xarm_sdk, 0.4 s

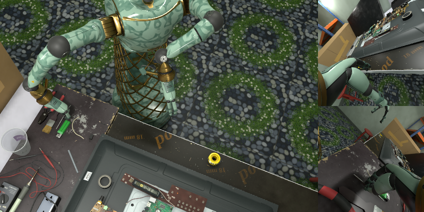R 245 -442 19, 0 0 -100, 79 62 0, 0, tips 13 34 104, 18 43 106, 4 45 105. L 395 -59 119, 0 0 -100, -100 0 0, 81, tips 13 10 103, 18 -89 104, 3 -89 105. Camera 880 -353 1244, -39 21 -90, 39 92 5
right.set_servo_cartesian([244.7, -442.4, 18.6, 179.9, 0.2, 128.2])
right.set_gripper_position(0)
right.move_thumb(12.7, 33.7, 104.3)
right.move_index(18.1, 43.2, 105.7)
right.move_middle(3.5, 45.5, 105.2)
left.set_servo_cartesian([394.5, -59.4, 119.4, 179.9, 0.1, -90.0])
left.set_gripper_position(850)
left.move_thumb(12.7, 10.3, 103.3)
left.move_index(17.8, -89.0, 104.3)
left.move_middle(3.5, -89.5, 105.3)

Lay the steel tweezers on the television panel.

right.set_servo_cartesian([255.4, -436.0, 60.2, 179.9, 0.2, 128.2])
right.move_thumb(14.2, 46.7, 98.9)
right.move_index(17.2, 33.5, 101.8)
right.move_middle(3.9, 41.4, 102.8)
left.set_servo_cartesian([394.3, -58.9, 119.6, 179.9, 0.2, -90.0])
